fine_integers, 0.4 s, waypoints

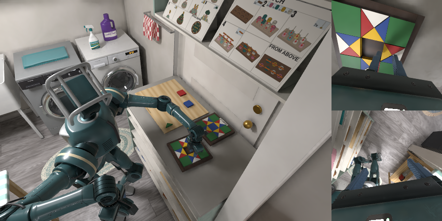R 307 -370 313, 0 0 -100, 0 -100 0, 110. L 571 108 50, -1 0 -100, 59 -81 0, 33. Base. Camera 527 -572 1099, -13 69 -72, 98 19 0
30710,-36975,31342,31405,4,-3,11000,57126,10753,4990,29874,9720,-89,3277,0,0,0

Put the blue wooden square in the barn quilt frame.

30705,-36953,31349,31404,10,-2,11000,55632,19805,6450,29692,10239,-49,5816,-10,11,-1
